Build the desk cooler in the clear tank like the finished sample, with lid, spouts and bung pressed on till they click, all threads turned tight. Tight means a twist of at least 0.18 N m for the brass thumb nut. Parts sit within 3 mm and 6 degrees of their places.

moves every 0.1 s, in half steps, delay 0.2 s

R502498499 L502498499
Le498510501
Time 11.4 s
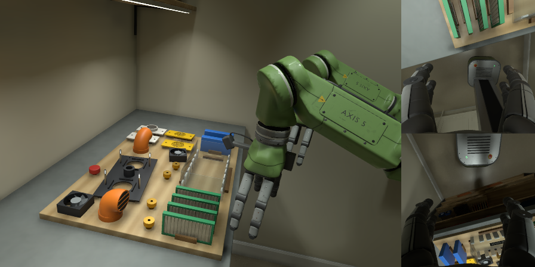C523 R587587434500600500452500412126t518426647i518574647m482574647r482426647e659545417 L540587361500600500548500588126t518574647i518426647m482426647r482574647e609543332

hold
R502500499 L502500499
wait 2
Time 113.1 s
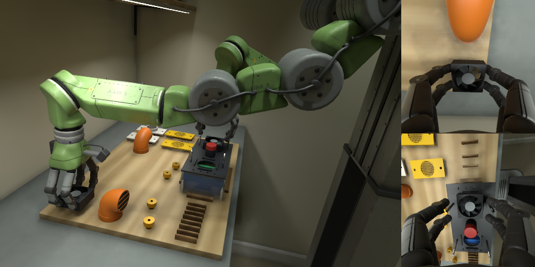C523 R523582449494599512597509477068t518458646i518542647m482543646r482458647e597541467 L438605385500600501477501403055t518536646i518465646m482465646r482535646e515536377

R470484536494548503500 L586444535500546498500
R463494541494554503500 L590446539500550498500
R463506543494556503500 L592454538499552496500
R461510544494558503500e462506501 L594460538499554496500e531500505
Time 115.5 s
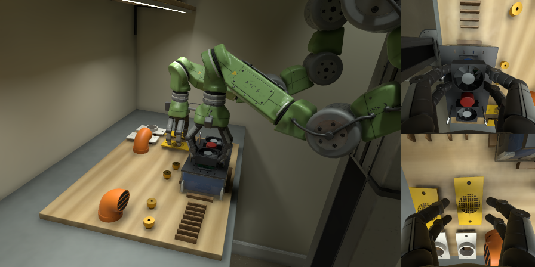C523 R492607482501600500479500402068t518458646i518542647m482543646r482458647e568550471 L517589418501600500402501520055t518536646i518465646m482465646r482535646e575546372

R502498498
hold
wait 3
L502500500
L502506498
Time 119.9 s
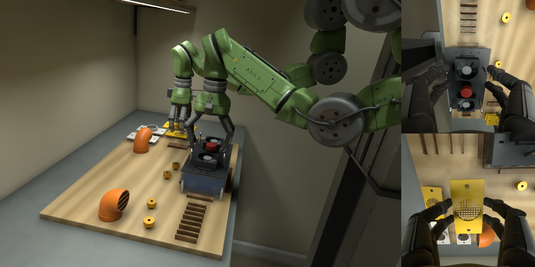C523 R494591477500600500480500402053t518465646i518534646m482534646r482465646e569546470 L515580416500600499402500520069t518543646i518458646m482458646r482542646e575541373

R536458408 L452506448
R539472403 L450508446
R539484401e527482479 L450510446500500502500
R541490401e523484482 L452512446
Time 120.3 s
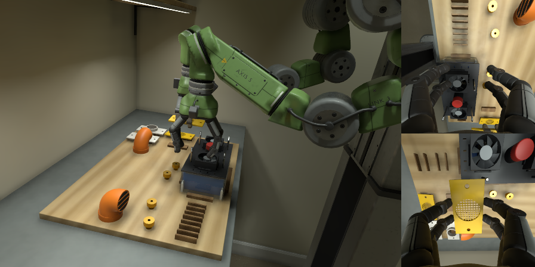C523 R501580460500600501480501402053t518465646i518534646m482534646r482465646e573541466 L506580406501600499402501520069t518543646i518458646m482458646r482542646e572541374

R541496401 L452514448e476502500
R541504401 L452516448e473500499
R541508401 L452514448
R540510405e507506481 L455514451
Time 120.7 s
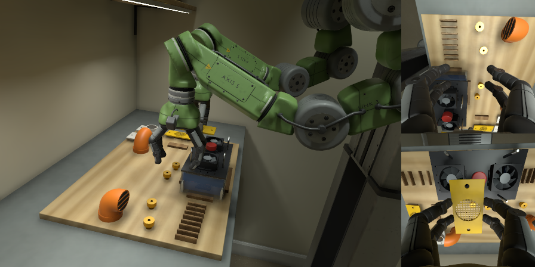C523 R509578439500600501480501402053t518465646i518534646m482534646r482465646e578539462 L495583395501600500402501520069t518543646i518458646m482458646r482542646e566543374

R534510419498502500500e505496483 L462510460
R527510436e504494487 L472510470
R518506464 L487506484
hold
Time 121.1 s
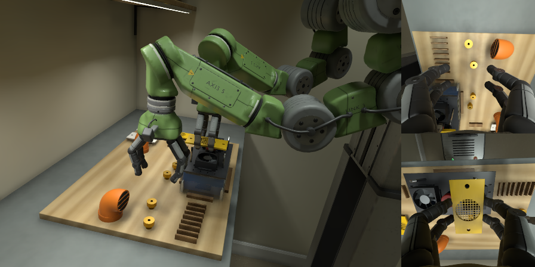C523 R516581421500600501479501402053t518465646i518534646m482534646r482465646e580540458 L486587385501600500402501520069t518543646i518458646m482458646r482542646e560544374

L502498502500500502500
hold
L502498502
hold
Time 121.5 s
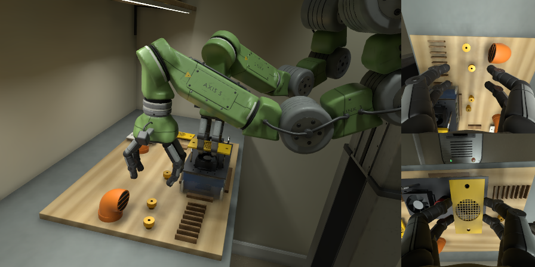C523 R517581417500600500479500402053t518465646i518534646m482534646r482465646e580540457 L485587384500600500402500520069t518543646i518458646m482458646r482542646e558545374

hold
hold
R500502502
R498504502
R496508503
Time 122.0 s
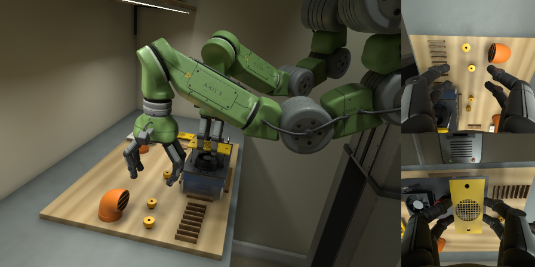C523 R517581418500600500479500402053t518465646i518534646m482534646r482465646e580540457 L485587384500600500402500520069t518543646i518458646m482458646r482542646e558545374

R498514502
R500518500
R502510500500500500500
hold
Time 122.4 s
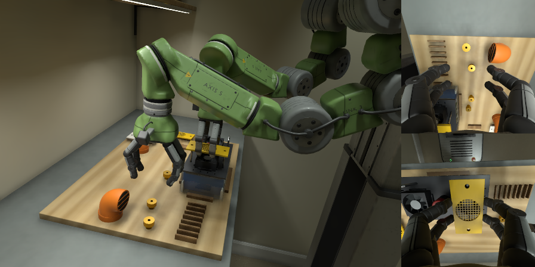C523 R516584418501600500479500402053t518465646i518534646m482534646r482465646e580541457 L485587384500600500402500520069t518543646i518458646m482458646r482542646e558545374

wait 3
R502500502
hold
hold
R502498502
hold
R502500502
R502508502
R502516500
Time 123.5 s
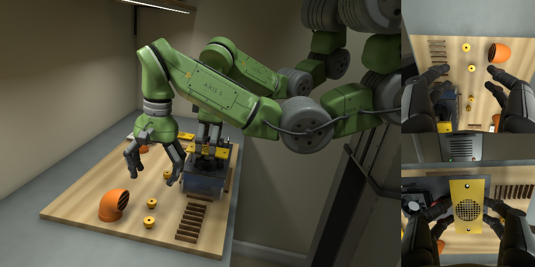C523 R516585418501600500479500402053t518465646i518534646m482534646r482465646e580542457 L485587384500600500402500520069t518543646i518458646m482458646r482542646e558545374

R502518500
R502516500
R502510502
hold
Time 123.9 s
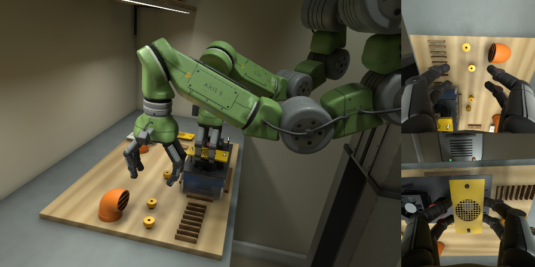C523 R516588418501600500479500402053t518465646i518534646m482534646r482465646e580544457 L485587384500600500402500520069t518543646i518458646m482458646r482542646e558545374

hold
Rt500508499i500488498m500488498r500512498 L502502502500496500500t500497500i500503500m500503500r500497500
Rt500503500i500496500m500496500r500504500 L501506504500492500500t500491500i500509500m500509500r500491500
Rt500499500i500501500m500501500r500499500 L501510504500486500500t500488500i500512500m500512500r500488500
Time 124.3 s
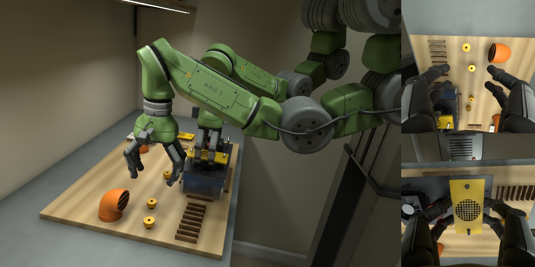C523 R516589418501600500479500402053t518465646i518534646m482534646r482465646e580544457 L485587384500600500402500520069t518543646i518458646m482458646r482542646e558545374

R502498502t500499500i500501500m500501500r500499500 L501512504500484500500t500488500i500512500m500512500r500488500
R503478504t500498500i500502500m500502500r500498500 L499514506500482500500t500488500i500511500m500512500r500488500
R499456508t500498500i500502500m500502500r500498500 L499514506500480500500t500488500i500511500m500512500r500488500
R486450525t500495500i500505500m500505500r500495500 L501516506500478502500t500490500i500511500m500512500r500488500
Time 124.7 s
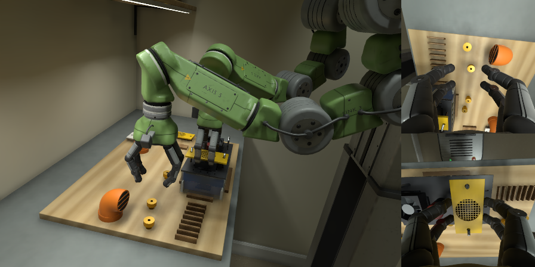C523 R516589418501600500479500402057t518464646i518536646m482536646r482464646e580544457 L485589385500600500401500512046t518531646i518469646m482468647r482532646e558546374

R474460547i500505500 L501516506500478502500t500498499i500504499m500504499r500496499
R461478574 L501516506500478500500t500494498i500510497m500510497r500491497
R452492592 L499516508500478500500t500498500i500503500m500502500r500498500
R447504599r500499500 L499518508500478500500t500498500i500502500m500503500r500497500
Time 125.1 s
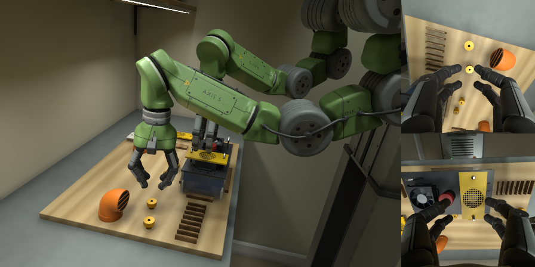C523 R513580423500600500479500402065t518459646i518540646m482540646r482460646e579539458 L484593386500600500400500496022t518519646i518481646m482481646r482519646e559547374

R445512599 L499518506500476500500t500495499i500507498m500508498r500492498
R447518599 L501516506500476500500t500501501i500499501m500500501r500500501
R446522597 L501516506500478500500t500497499i500504499m500504499r500496499
R446524597 L501516506500478500500t500503501i500496502m500495502r500505502
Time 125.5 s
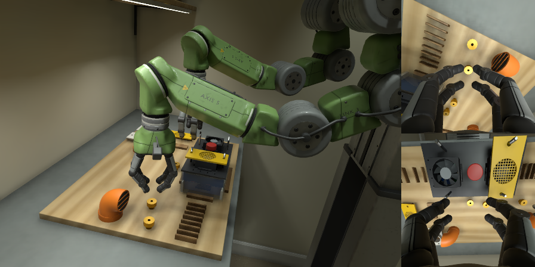C523 R502581443501600500479500402067t518458646i518542646m482541646r482459646e574538462 L484597387500600500402500480013t518515645i518486645m482487645r482514645e558547374

R446526597e460498524 L499516504500478502500
R448528597 L499516506500478502500
R448530595501498504500 L499516506500478500500
R448532595 L501516504500480500500
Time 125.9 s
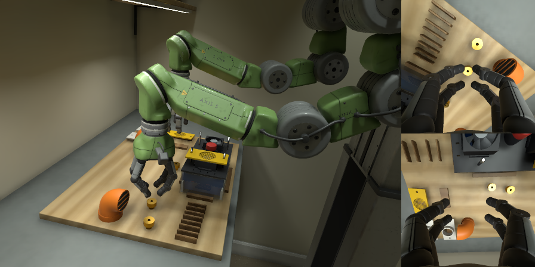C523 R491586464501600500479500402067t518458646i518542646m482541646r482458646e566538467 L483600388500600500407500464015t518516646i518485646m482485646r482515646e558548374

R446532595 L501514504500482500500
R448534595 L501512504500484500500
R448534593 L501508504500488500500
R448534593 L502504502
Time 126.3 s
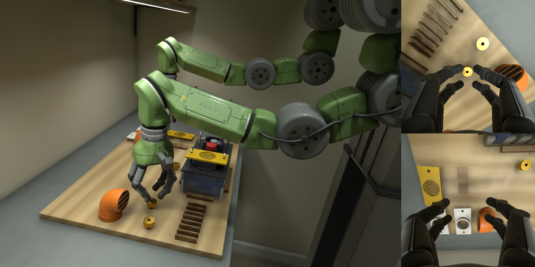C523 R479593484501600499480500402067t518458646i518542646m482541646r482458646e555538474 L483604389500600500413500450017t518517646i518484646m482484647r482516647e558549375

R449534590 L502500500500498500500
R455530579 L502500500
R464524561
R480512534503500504500
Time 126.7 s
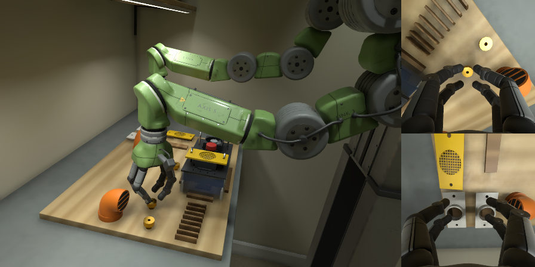C523 R468600504501600499480500402067t518458646i518542646m482541646r482458646e542535483 L482605390500600500416500445017t518517646i518484646m482484647r482517647e558549375

hold
R502498498
hold
hold
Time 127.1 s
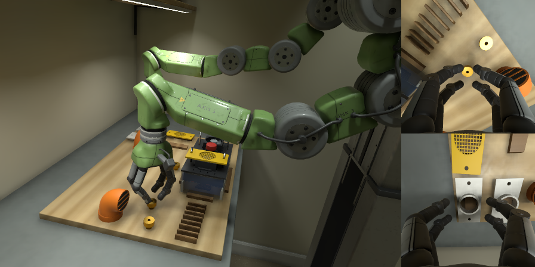C523 R463604513500600500480500402067t518458646i518542646m482541646r482458646e536532488 L482606390500600500416500445017t518517646i518484646m482484647r482517647e558549375

hold
R500500498
R500500498
hold
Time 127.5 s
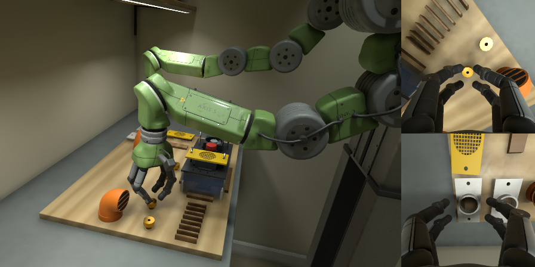C523 R463604512500600500480500402067t518458646i518542646m482541646r482458646e537532488 L483605390500600500416500445017t518517646i518484646m482484647r482517647e558549375

hold
hold
R506514497t500501500i500499500r500501500
R508532497498502502500
R506540497
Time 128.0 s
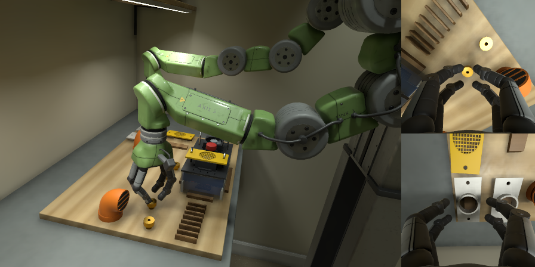C523 R463604512500600500480500402067t518458646i518542646m482541646r482458646e536532488 L483605390500600500416500445017t518517646i518484646m482484647r482517647e558549375

R504536499
R502520500
hold
L502500498
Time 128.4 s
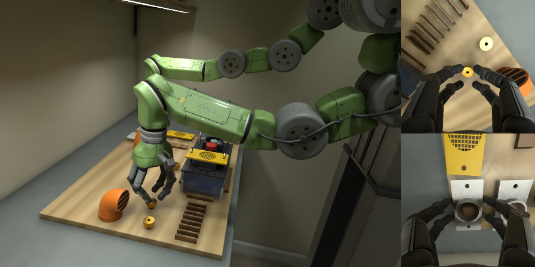C523 R463612512499600500479499402066t518459646i518541646m482541646r482459646e536534488 L482605390500600500416500445017t518517646i518484646m482484647r482517647e558549375

R504498497
hold
L502498500
hold
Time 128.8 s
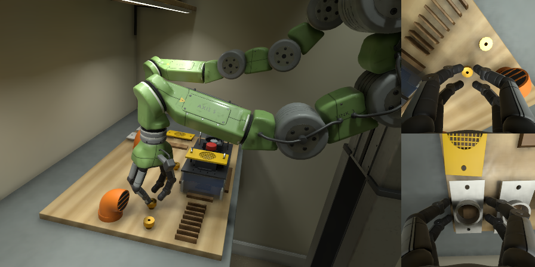C523 R464613512499600500479499402066t518459646i518541646m482541646r482459646e536534488 L482606390500600500416500445017t518517646i518484646m482484647r482517647e558549375

R504496499
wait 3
Rt500506500i500494500m500494500r500506500
Rt500511500i500489500m500489500r500511500
Rt500503500i500495500m500495500r500505500
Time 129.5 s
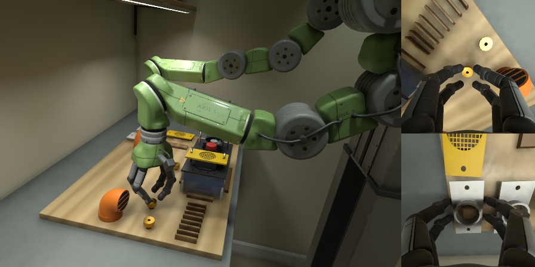C523 R464612512499600500479499402065t518459646i518541646m482541646r482459646e537535488 L482606390500600500416500445017t518517646i518484646m482484647r482517647e558549375

Ri500501500m500500501r500501500
Rt500505499i500493499m500494499r500506499
Rt500510499i500486498m500486498r500514498
Rt500513497i500481496m500481496r500519496
Rr500518496
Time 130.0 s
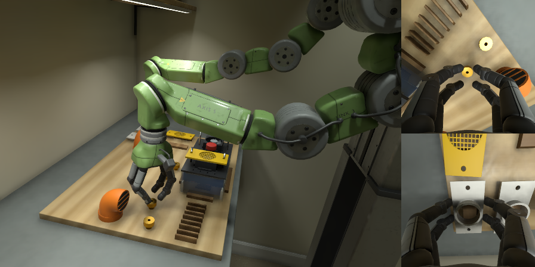C523 R464612512499600500479499402055t518465646i518536646m482536646r482465646e537535488 L482606390500600500416500445017t518517646i518484646m482484647r482517647e558549375

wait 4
R504484497
R507458493
R514434477
R528422454
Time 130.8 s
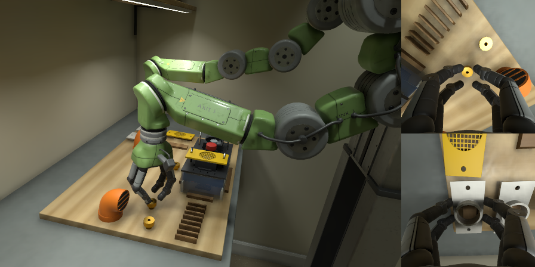C523 R464611512499600500479499402053t518466646i518535646m482535646r482466646e537535488 L482606390500600500416500445017t518517646i518484646m482484647r482517647e558549375

R541424434
R548434418
R553446409
R554456405
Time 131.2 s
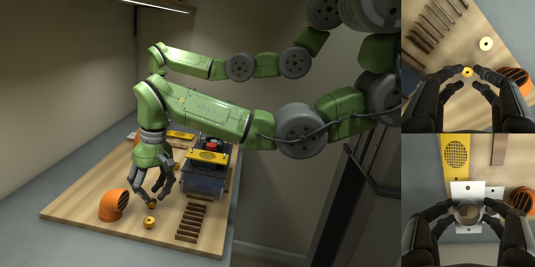C523 R469597503498600500479500402053t518466646i518535646m482535646r482466646e545536482 L482606390500600500416500445017t518517646i518484646m482484647r482517647e558549375

R556464405499500496500
R556468403e548488463 Le498502500
R558472402
R559476400
